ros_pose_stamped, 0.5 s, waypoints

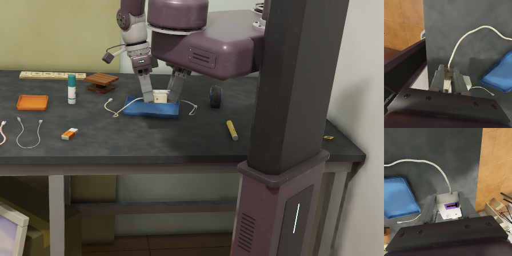R 290 -58 122, 4 31 -95, -77 62 17, 50. L 307 23 128, -27 -10 -96, 77 -61 -16, 21. Base. Camera -712 1005 630, 60 -70 -38, -73 -68 9
right_pose: {position: {x: 0.2898, y: -0.0581, z: 0.1220}, orientation: {x: -0.416, y: 0.895, z: 0.136, w: 0.085}}
right_gripper: {position: 0.0496}
left_pose: {position: {x: 0.3068, y: 0.0226, z: 0.1285}, orientation: {x: -0.886, y: -0.440, z: 0.146, w: 0.018}}
left_gripper: {position: 0.0208}
base: {forward: 0.0000, left: 0.0000, turn_left: 0.000}

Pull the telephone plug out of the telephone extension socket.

right_pose: {position: {x: 0.2906, y: -0.0589, z: 0.1217}, orientation: {x: -0.413, y: 0.897, z: 0.134, w: 0.084}}
right_gripper: {position: 0.0396}
left_pose: {position: {x: 0.2869, y: 0.0375, z: 0.1323}, orientation: {x: -0.887, y: -0.436, z: 0.150, w: 0.021}}
left_gripper: {position: 0.0000}
base: {forward: 0.0001, left: 0.0000, turn_left: 0.000}
